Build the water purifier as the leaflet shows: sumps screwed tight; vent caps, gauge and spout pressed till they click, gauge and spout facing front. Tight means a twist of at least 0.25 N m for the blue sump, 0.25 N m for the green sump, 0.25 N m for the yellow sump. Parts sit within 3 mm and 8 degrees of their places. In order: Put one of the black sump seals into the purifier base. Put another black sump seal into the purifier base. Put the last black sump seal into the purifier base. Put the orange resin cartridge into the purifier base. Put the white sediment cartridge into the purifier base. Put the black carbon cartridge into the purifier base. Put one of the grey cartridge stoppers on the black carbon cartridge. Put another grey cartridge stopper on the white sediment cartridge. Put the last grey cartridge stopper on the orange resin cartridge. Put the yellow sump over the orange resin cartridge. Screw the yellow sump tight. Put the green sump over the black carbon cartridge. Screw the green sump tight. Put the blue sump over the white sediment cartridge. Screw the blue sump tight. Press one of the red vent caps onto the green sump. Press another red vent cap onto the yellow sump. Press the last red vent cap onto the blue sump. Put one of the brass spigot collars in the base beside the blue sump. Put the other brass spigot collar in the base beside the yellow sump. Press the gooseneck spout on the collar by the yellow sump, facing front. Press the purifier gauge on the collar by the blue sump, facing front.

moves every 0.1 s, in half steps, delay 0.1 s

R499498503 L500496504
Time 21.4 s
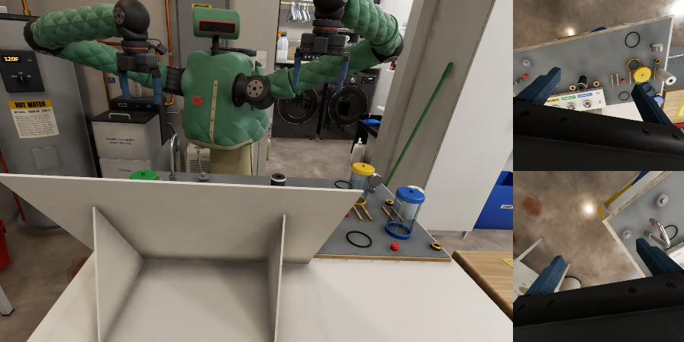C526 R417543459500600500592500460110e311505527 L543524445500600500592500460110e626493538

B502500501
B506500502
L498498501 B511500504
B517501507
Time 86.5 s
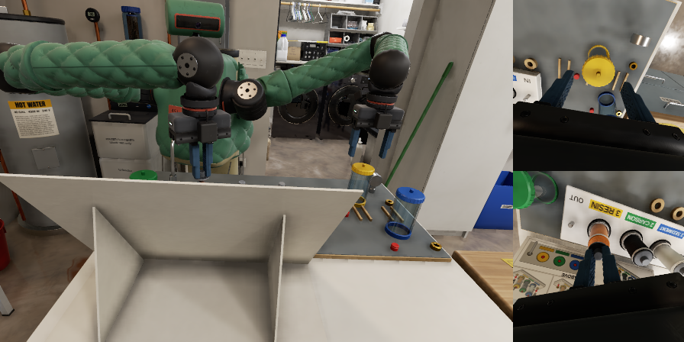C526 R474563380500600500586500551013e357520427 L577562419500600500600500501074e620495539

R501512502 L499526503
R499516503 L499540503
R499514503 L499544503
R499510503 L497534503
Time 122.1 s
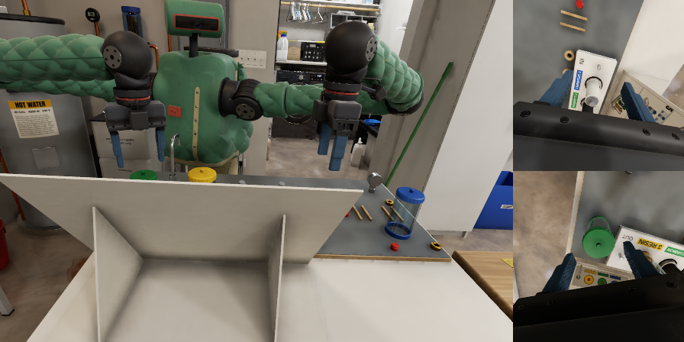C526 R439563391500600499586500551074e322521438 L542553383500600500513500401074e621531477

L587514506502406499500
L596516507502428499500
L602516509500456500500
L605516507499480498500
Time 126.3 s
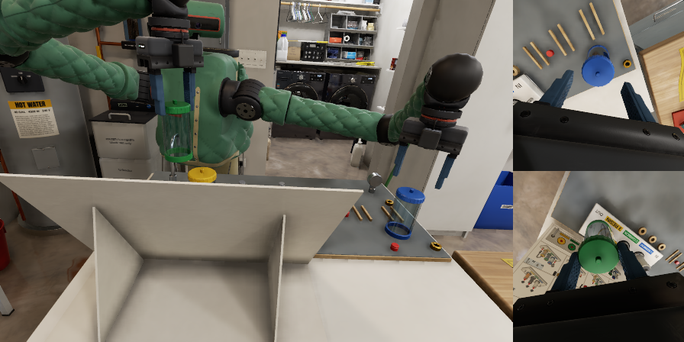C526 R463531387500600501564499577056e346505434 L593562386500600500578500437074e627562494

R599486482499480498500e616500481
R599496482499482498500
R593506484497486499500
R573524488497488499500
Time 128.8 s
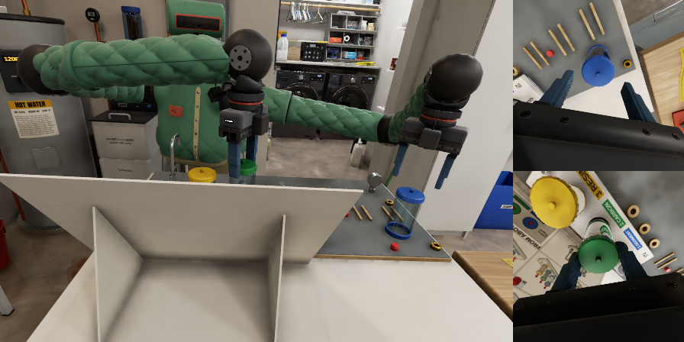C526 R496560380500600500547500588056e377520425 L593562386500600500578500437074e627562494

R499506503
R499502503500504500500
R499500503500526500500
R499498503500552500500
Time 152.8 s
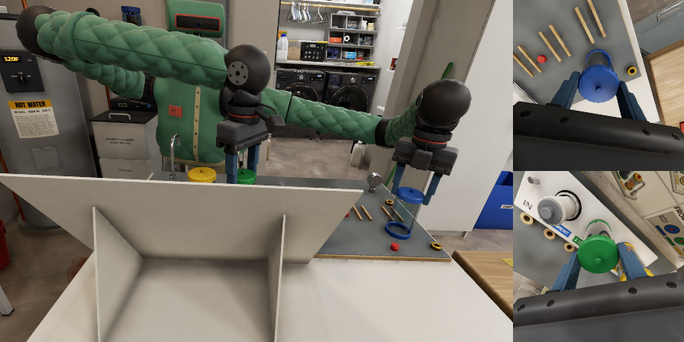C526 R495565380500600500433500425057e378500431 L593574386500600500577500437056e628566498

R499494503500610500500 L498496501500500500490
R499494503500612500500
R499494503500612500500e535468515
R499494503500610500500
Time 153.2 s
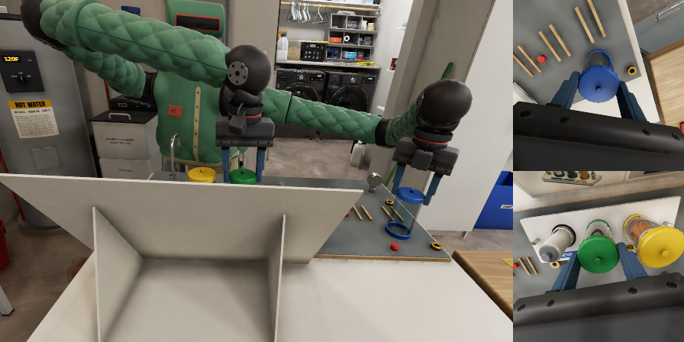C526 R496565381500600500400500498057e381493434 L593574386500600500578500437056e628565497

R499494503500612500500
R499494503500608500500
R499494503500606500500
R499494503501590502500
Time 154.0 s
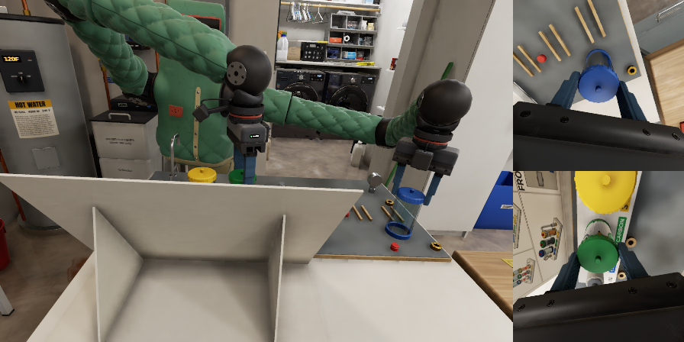C526 R496565380500600500470500595058e389478443 L593574386500600500577500437056e628565497

hold
R496494502500508500500 L497496503
hold
hold
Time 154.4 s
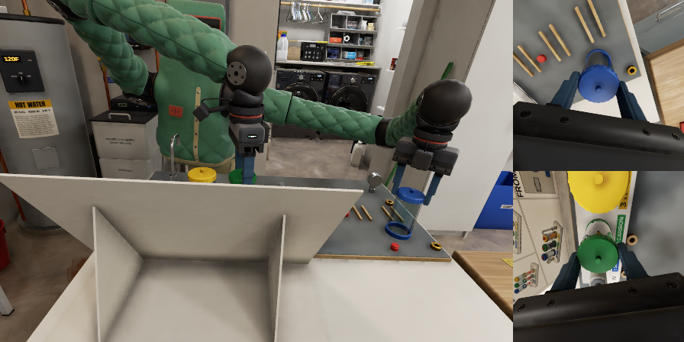C526 R496565380500600500475500597057e389477444 L593574386500600500578500437056e628566497

hold
R497494503500506500510
hold
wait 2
R499488503498500501500 L497486503500496500500
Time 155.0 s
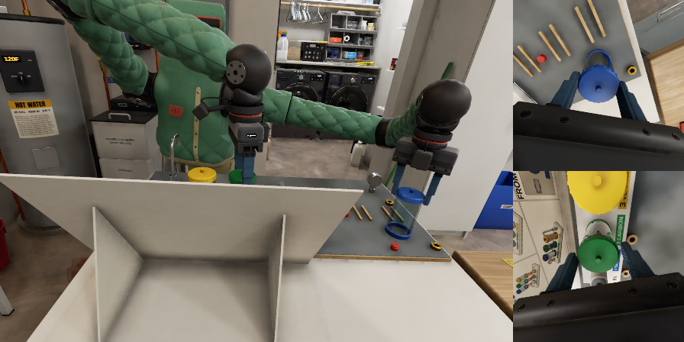C526 R496564380500600500477500597067e389476444 L592574386500600500577500437056e628565497

R499470503498498501500 L497468503500488500500
R491452510501482502500 L490446502500476500500
R482440523502454504500 L479430502500462500500
R472438532501436506500e487496501 L472422501500454500500
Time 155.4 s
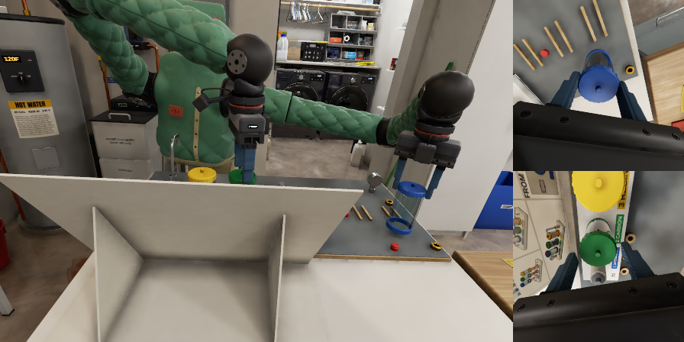C526 R495559381499600500472500596067e388474445 L592568386500600500583500445056e627563496

R470454532501436508500 L465432500500452500500e499446477
R471476534503440507500 L459446500500450500500e497448477
R473488533505446507500 L456458499500450500500e494458476
R471492534505444507461 L452456499500446500500e493460473
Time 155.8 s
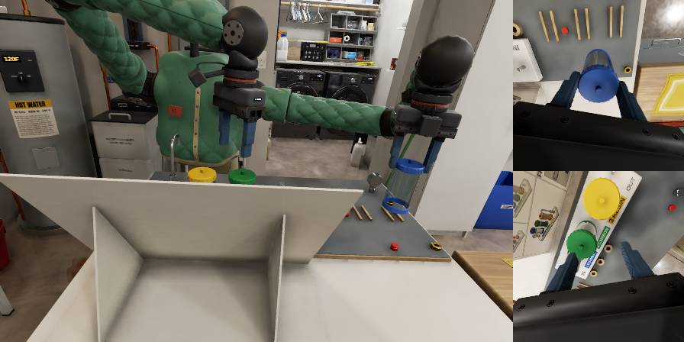C526 R490550387495600500432497573067e381472446 L585555386500600500597500478056e627553491

R469494539505432507500 L441456499500432500500
R464498544508420508500 L430458499500418500500
R461500545511412511500 L423462498498410501500
R462502543511410511500 L423468498498408501500e486460462
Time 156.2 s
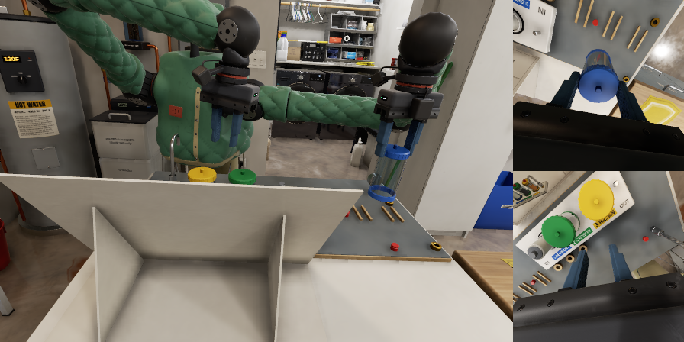C526 R483549395489599500405490530028e373474445 L573546384501600500596499528056e625544485

R466506543513408510500 L423474498501406502500
R468506542515410511500 L416480497501396502500
R465508541517410510500 L410478497500398500500
R462512543519410509500e480536483 L410478497498404501500
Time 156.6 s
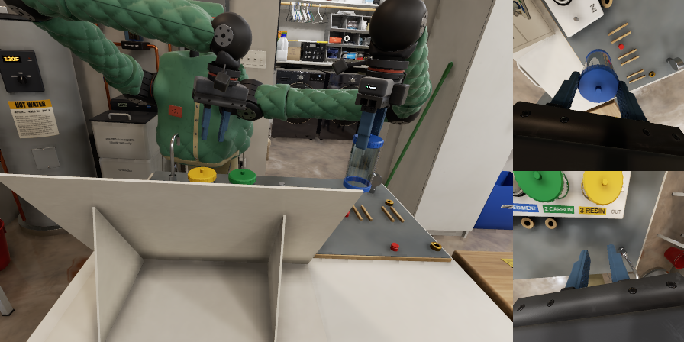C526 R476551404482598499409483462028e365479442 L557542383500600501557499582056e622536478

R460516548520410511500 L408480498498406501500
R457522553523410512500 L399480498500410500500e467450449
R453532557524410511500 L394482497500416500500e461444445
R448552561524418509500 L400488495500430500500e461434456
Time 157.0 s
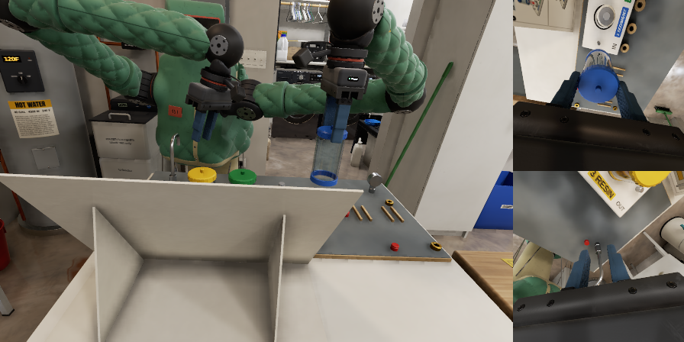C526 R467555413474597499455487412028e358486440 L536538382500600500491500600056e616525469

R451560558521434508500 L418490496499448503500e466434471
R468552542513464505500 L452494501498470501500e477452486
R483542527 L479500502500484500500e489474494
R489536520 L488502503501492502500e487464501
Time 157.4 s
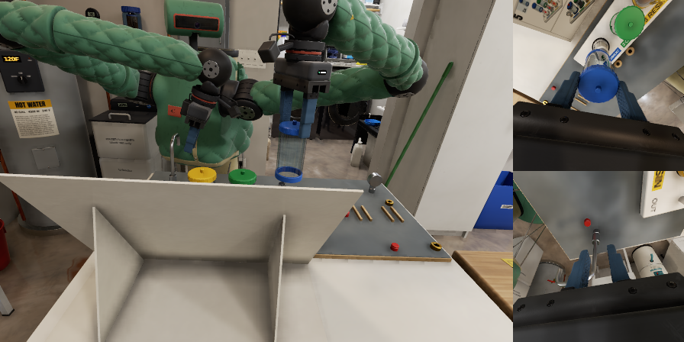C526 R458567424469595499502500400028e351495437 L519537381500600500453500588056e610512463

R488538518 L486502502500494500500e483436512
R485542515 L488496503497494499500e482430519
R485558515 Le488458512
R490568513
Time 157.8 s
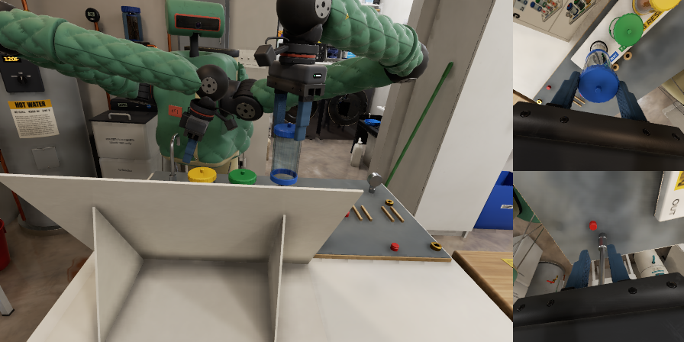C526 R455576427469595500501500400028e348499435 L517538381500600500448500585056e607501467

R497556508
R499532503
R500514504
R498500505
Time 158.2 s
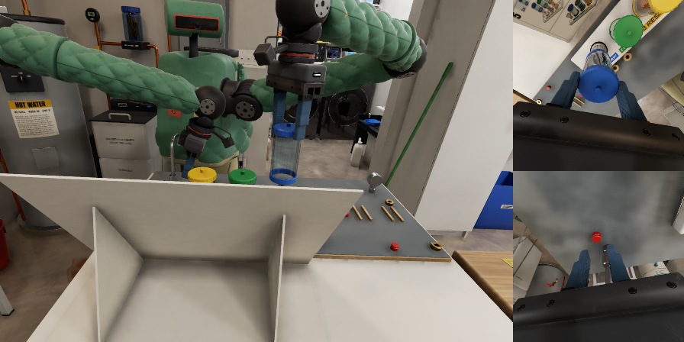C526 R454588429469595500501500400028e349505433 L517538380500600500447500585056e607499468

hold
L497496503
L499500503
L499508503
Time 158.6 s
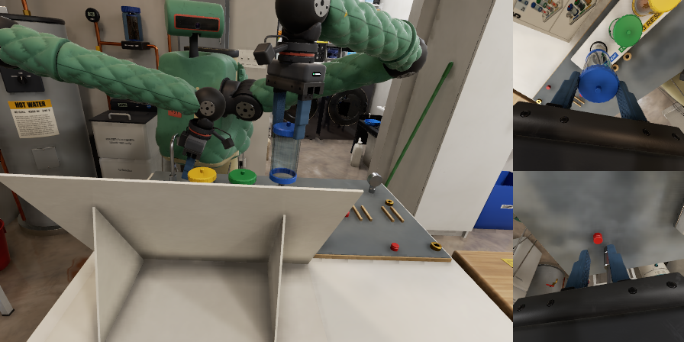C526 R454588429469595500501500400028e348506433 L517538381500600500448500585056e607499468

L497516503
L497522503502500499500
L499530503
L499542503
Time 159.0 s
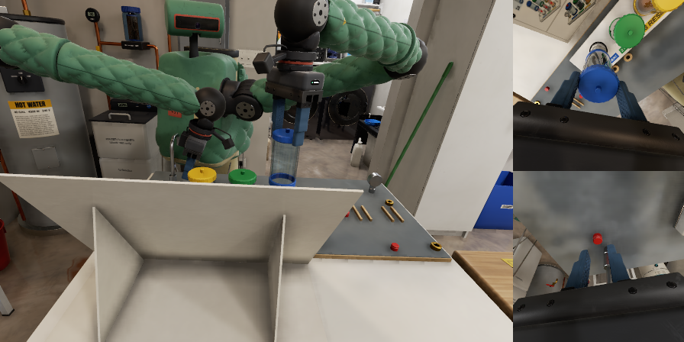C526 R454588429469595500501500400028e349506433 L517543381500600501448499585056e608501467

L499552503e502510495
L499556503e498500494
L499550503e498498494
L497540503e498500494
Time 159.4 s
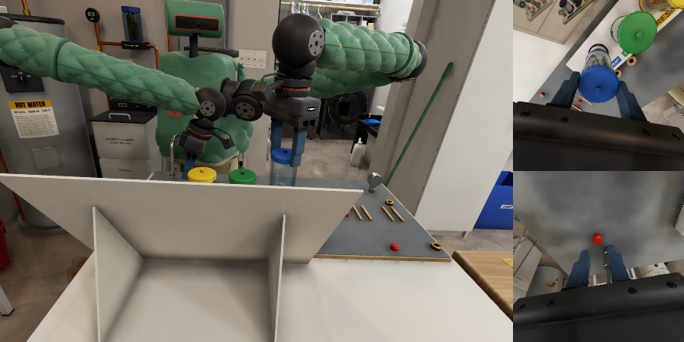C526 R454588429469595500501500400028e349505433 L517555380500600501448499585056e608502467

L497532503e497500493
L499522503e497500493
L499512503e498498494
L499506503e495496493
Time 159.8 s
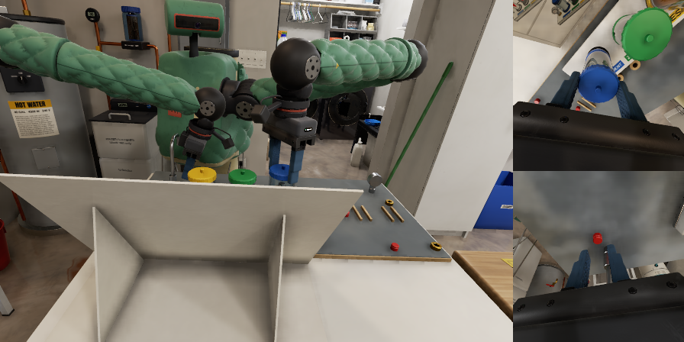C526 R454588429469595500501500400028e349505433 L517561380500600501448500585056e608502467

L497502503500508500500
L497498503500530500500
L499496503500556500500
L499496503500582500500
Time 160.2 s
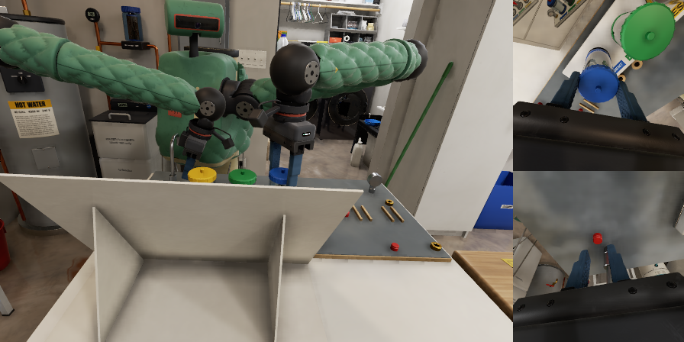C526 R454588429469595500501500400028e349506433 L517563381500600501461499592056e608503467

L497496503501600502500e501520487
L497496503501606502500
L497496503501606502500
L499496503500606500500e499514487
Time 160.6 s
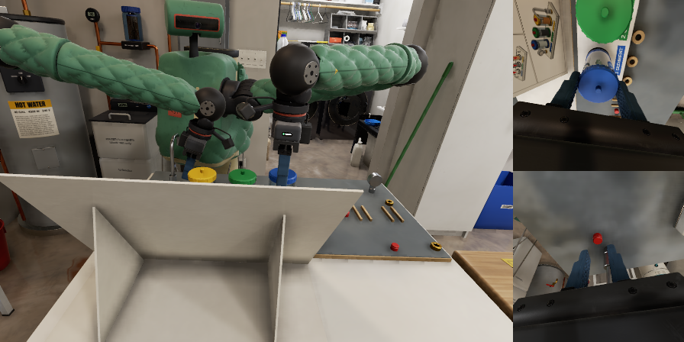C526 R454588429469595500501500400028e349506433 L517563381500600501534499594056e609506466

L499496503500606500500
L499496503500606500500
L497496503500604500500e500514489
L497496503500604500500
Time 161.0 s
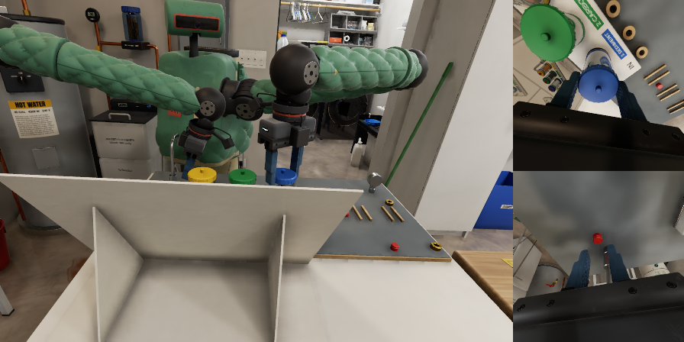C526 R454588429469595500501500400028e348505433 L517563381501600500587499550056e610508466

L497496503500606500500
L497496503500608500500e497512488
L497496503500608500500
L497496503500608500500
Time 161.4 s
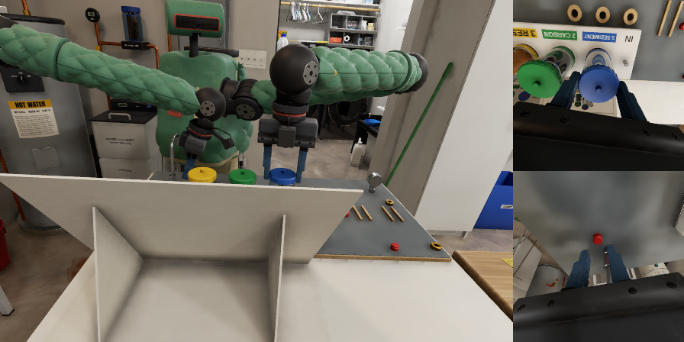C526 R454588429469595500501500400028e348505433 L517563381501600500593499464056e611512465

L497496503500606500500e498510490
L497496503500608500500
L497496503502604499500
L497496503502606499500e498510490
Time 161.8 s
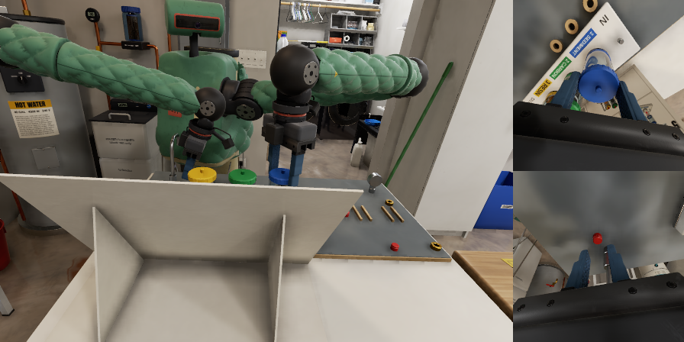C526 R454588429469595500501500400028e348505433 L517563381500600499547499412056e611514465

L497496503500606500500
L497496503501606502500
L497496503502608499500
L497496503502606499500e497510488
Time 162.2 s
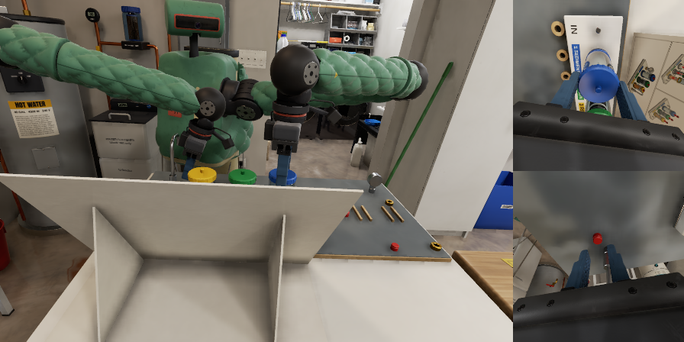C526 R454588429469595500501500400028e348505433 L517563381500600499460499408056e611516464

L497496503502606499500
L497496503502606499500
L497496503502608499500
L497496503502606499500e498510490
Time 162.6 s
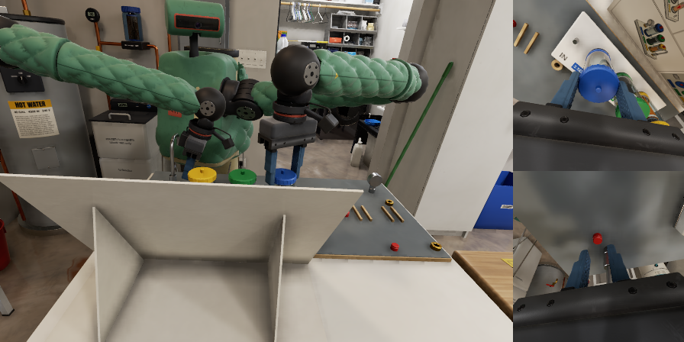C526 R454588429469595500501500400028e348505433 L517563380500600500407500464056e612517464

L497496503500608500500
L497496503500604500500
L497496503500602500500
L499496503500582500500
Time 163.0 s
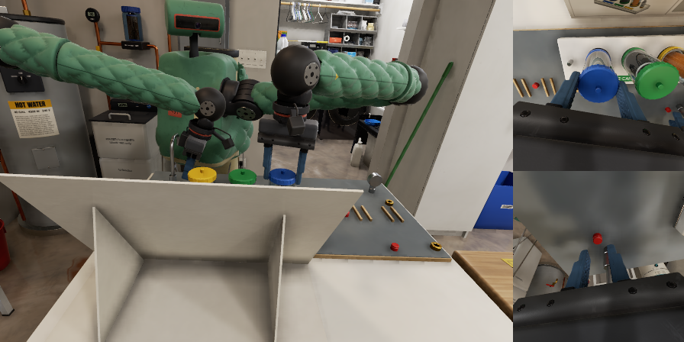C526 R454588429469595500501500400028e348505433 L517564381500600500406500533056e612519463

L499496503500558500500e497516488
L499496503500532500500
hold
hold
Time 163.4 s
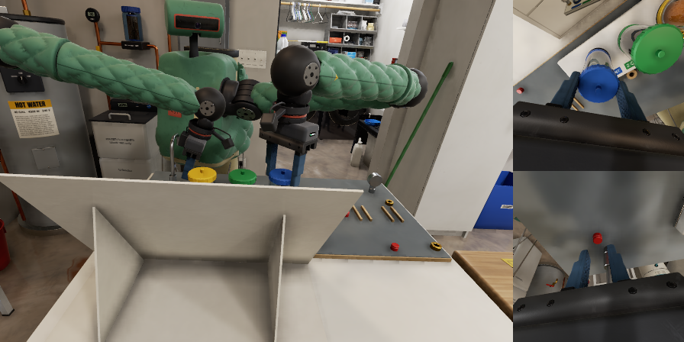C526 R454588429469595500501500400028e348506433 L517564381500600500430499572056e612521462

L499496503500500500511
hold
hold
hold
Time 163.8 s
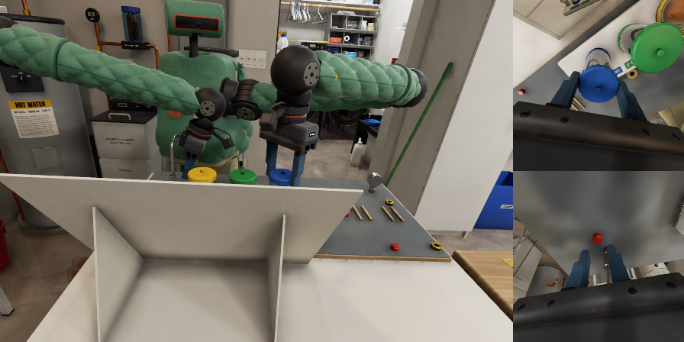C526 R454588429469595500501500400028e349506433 L517564381500600500431499572067e612521463

L497498503500496500500
L497498503500474500500
L497496503500448500500
L499496503500420500500e494500492
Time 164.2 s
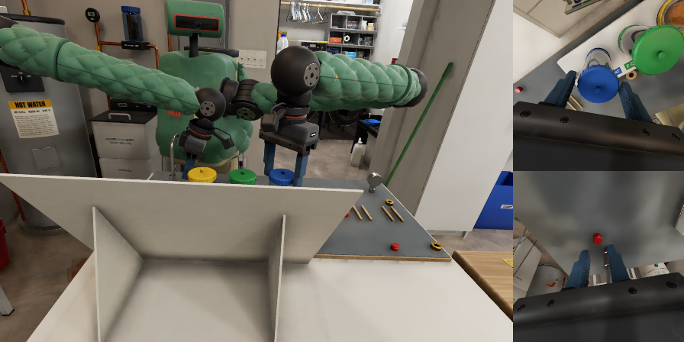C526 R454588429469595500501500400028e349506433 L517564381499600501425499566067e612521463

L499496503499400498500
L499498503499392498500
L499496503500390500500e496494495
L500494504500392500500
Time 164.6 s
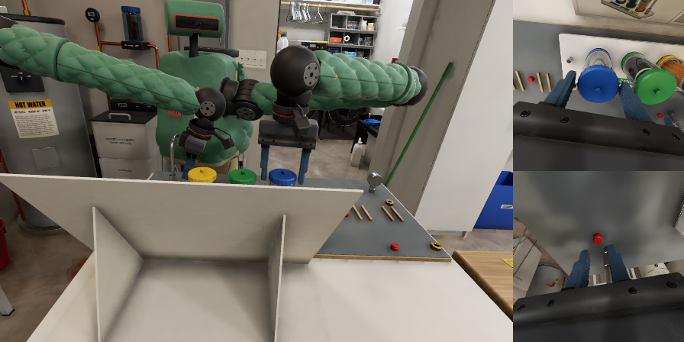C526 R454588429469595500501500400028e349506433 L517564380500600500400500502067e612519463

L500496504500390500500e496496495
L497496503500390500500
L497498503500390500500e495494493
L499496503499390498500
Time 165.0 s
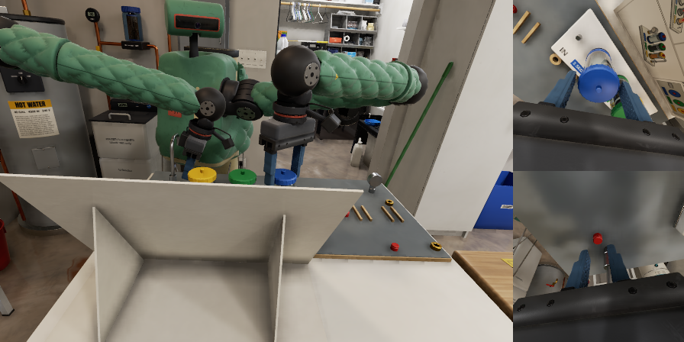C526 R454588429469595500501500400028e349506433 L517564381500600500430500428067e612519463

L499496503499388498500e495494493
L497496503500392500500
L497496503500390500500
L499496503500388500500e493490494
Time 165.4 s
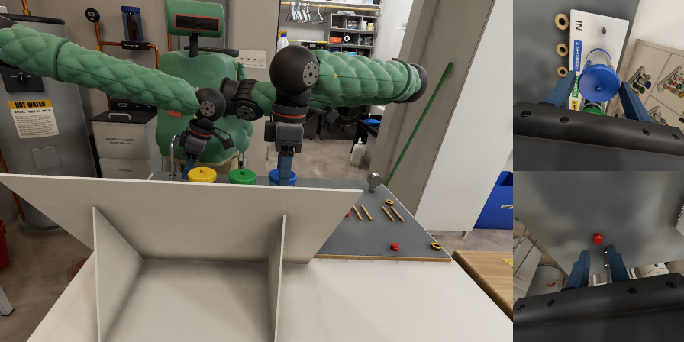C526 R454588429469595500501500400028e349506433 L517564381500600500505500400067e612517463

L499496503500388500500
L499496503500392500500e492492492
L497496503500392500500
L497496503500388500500
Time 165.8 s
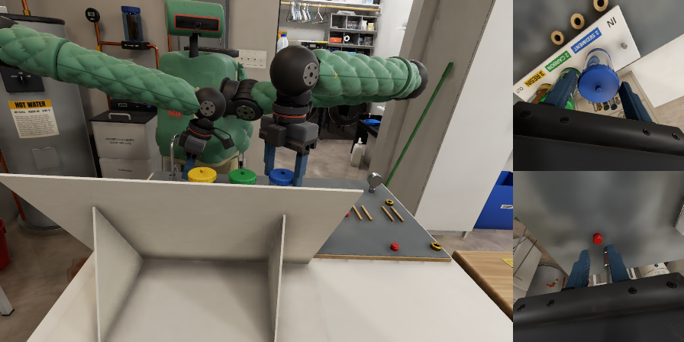C526 R454588429469595500501500400028e349506433 L517564381500600500577500436067e611515464

L497496503500388500500e496492495
L499496503500392500500
L499496503500392500500
L499496503499392498500e493490494
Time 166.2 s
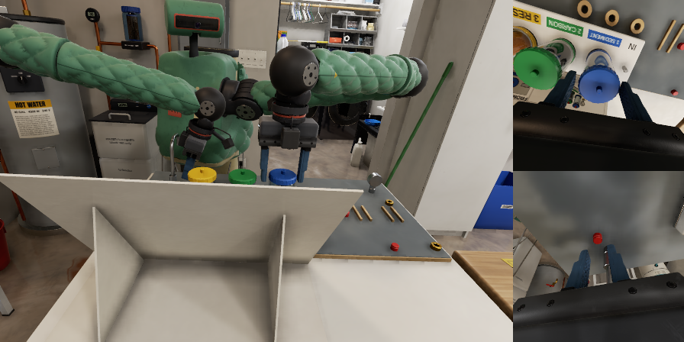C526 R454588429469595500501500400028e349505433 L517564381500600501599500515067e611513464

L499498503499396498500
L499496503500410500500
L497494503500432500500
L497496503500458500500e497500493
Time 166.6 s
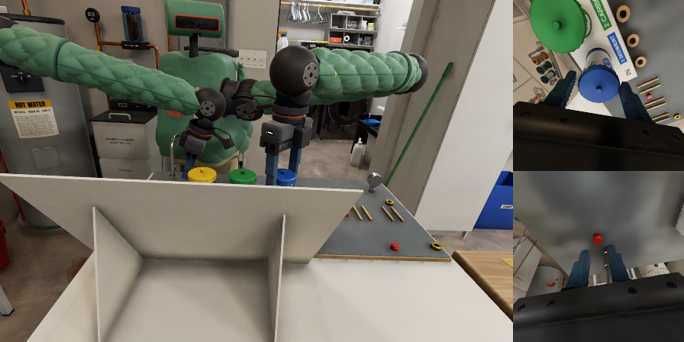C526 R454588429469595500501500400028e349506433 L517564381500600501557499582067e610510465

L499496503500478500500
L499498503500490500500
hold
hold
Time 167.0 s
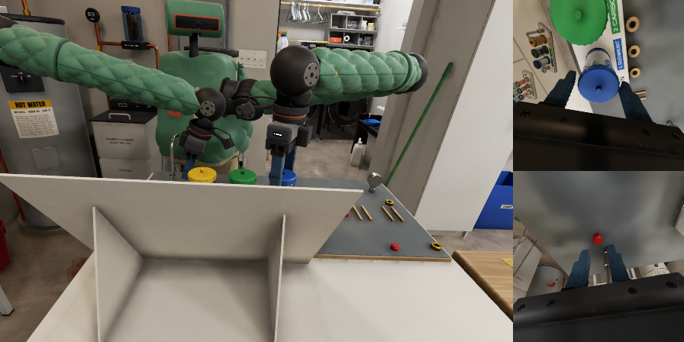C526 R454588429469595500501500400028e349505433 L517564381500600501543499590067e610511465

L499496503500502500460
L499496503500500500460
L499496503500500500460
hold
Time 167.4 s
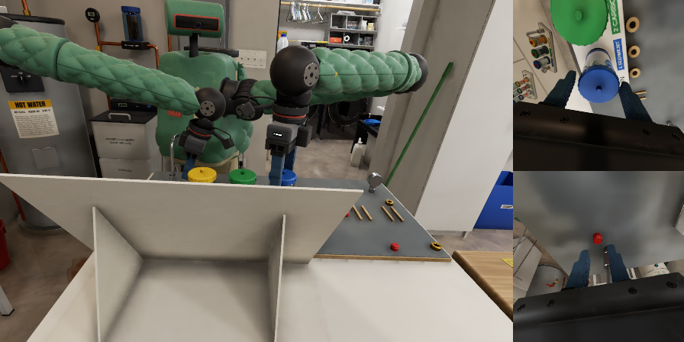C526 R454588429469595500501500400028e349505433 L517564381500600501543499590058e610511465

L499496503498500501490
L499496503498500501490
L499496503500500500490
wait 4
L499496503500524500500
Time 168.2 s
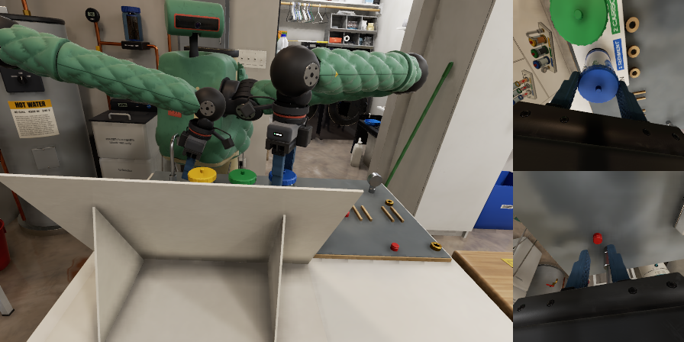C526 R454588429469595500501500400028e349506433 L517564381500600501543499590056e610511465

L497496503498552501500
L497496503498576501500
L499496503500596500500e498510490
L499496503498604501500
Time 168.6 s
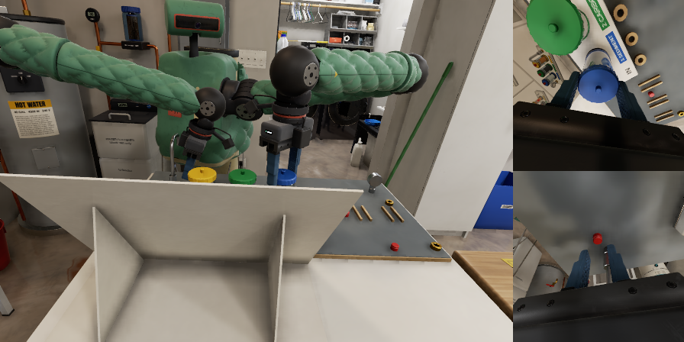C526 R454588429469595500501500400028e349506433 L517564381501600501583499556056e610512465

L497496503498604501500
L497496503500604500500e498510490
L497496503501606502500
L497496503501604502500
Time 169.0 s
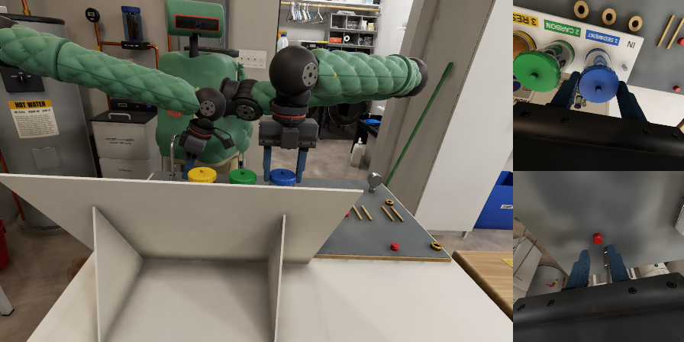C526 R454588429469595500501500400028e349506433 L517564381501600500598499481056e611514464

L497496503501606502500e499510492
L497496503501604502500
L497496503501604502500
L497496503501606502500e498512490
